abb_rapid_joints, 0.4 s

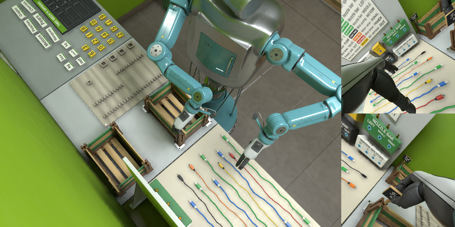R joints 74 -8 -81 79 29 -101 91, 488 90 195, 4 -1 -100, 97 -23 4, 3, tips 15 39 124, 24 56 125, 7 57 125. L joints 34 92 -40 127 60 -53 47, 407 389 219, 0 0 -100, -100 0 0, 96, tips 15 12 123, 21 -106 124, 4 -106 125. Torso joints 410. Base. Camera 868 335 1476, -30 -24 -92, -64 77 0
T_ROB_R: MoveAbsJ [74.1,-7.8,-80.8,79.5,29.1,-100.8,90.7], vmax, fine, tool0;
T_ROB_R: g_MoveTo 2.6;
T_ROB_R: Set_thumb [15.1,38.7,124.3];
T_ROB_R: Set_index [23.8,55.6,125.4];
T_ROB_R: Set_middle [7.1,56.9,125.1];
T_ROB_L: MoveAbsJ [34.0,92.2,-39.8,127.0,59.7,-53.3,46.6], vmax, fine, tool0;
T_ROB_L: g_MoveTo 96.0;
T_ROB_L: Set_thumb [15.2,12.0,123.1];
T_ROB_L: Set_index [21.2,-105.7,124.2];
T_ROB_L: Set_middle [4.1,-106.2,125.3];
Set_torso [410.1];
Set_base [0.0,0.0,0.0];

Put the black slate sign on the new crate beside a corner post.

T_ROB_R: MoveAbsJ [75.9,-7.5,-84.9,79.0,32.2,-98.3,94.1], vmax, fine, tool0;
T_ROB_R: g_MoveTo 0.0;
T_ROB_R: Set_thumb [17.2,56.5,117.3];
T_ROB_R: Set_index [21.8,46.2,121.7];
T_ROB_R: Set_middle [6.1,48.2,121.1];
T_ROB_L: MoveAbsJ [33.9,92.1,-39.9,126.9,59.6,-53.2,46.6], vmax, fine, tool0;
